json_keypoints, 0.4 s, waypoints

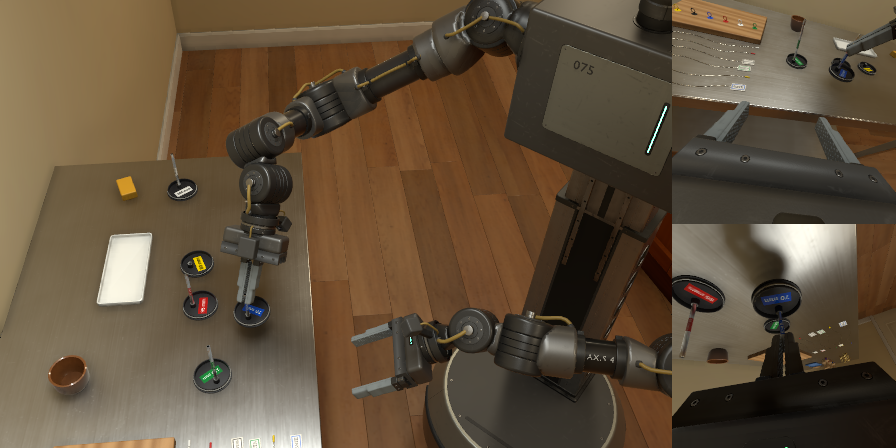R 634 -382 982, 58 24 -78, -38 92 0, 5. L 603 -139 959, 56 -67 -48, -77 -64 0, 93. Camera 1123 257 1961, -53 -46 -71, -65 76 -1
{"right": {"points": [563.9, -411.0, 1075.4, 638.5, -393.8, 982.1, 628.9, -370.6, 982.1]}, "left": {"points": [535.6, -59.0, 1017.6, 560.1, -175.5, 959.2, 646.5, -103.0, 959.7]}}

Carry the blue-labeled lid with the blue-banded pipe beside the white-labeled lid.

{"right": {"points": [515.6, -516.9, 1075.0, 589.2, -536.3, 981.8, 591.8, -516.3, 981.8]}, "left": {"points": [536.0, -59.5, 1017.6, 560.4, -176.0, 959.2, 646.7, -103.5, 959.5]}}
